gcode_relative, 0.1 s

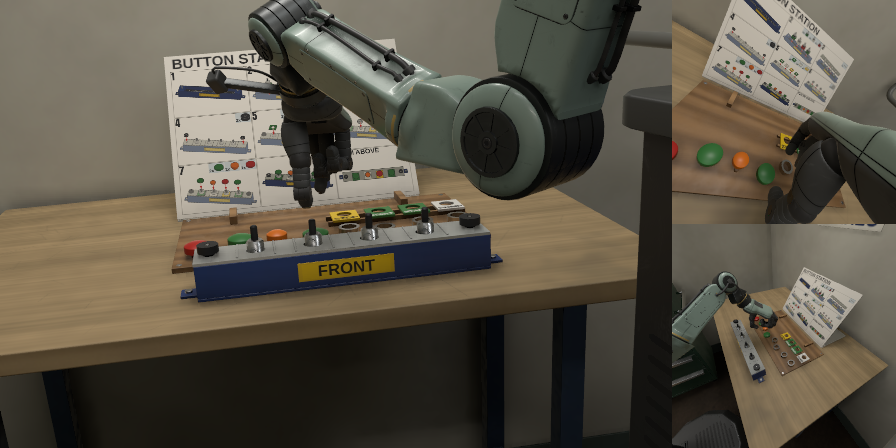R 603 183 75, -1 0 -100, 91 -41 -1, 36, tips 20 18 138, 20 94 138, 8 52 90, -13 49 79. Base. Camera -371 326 331, 94 -16 -29, -19 -98 -7

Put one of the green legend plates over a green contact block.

G91 G1 X12.7 Y-18.5 Z-4.9 A0.0 B0.0 C3.4 S35.3
M100 (thumb) -0.3 1.0 -2.8
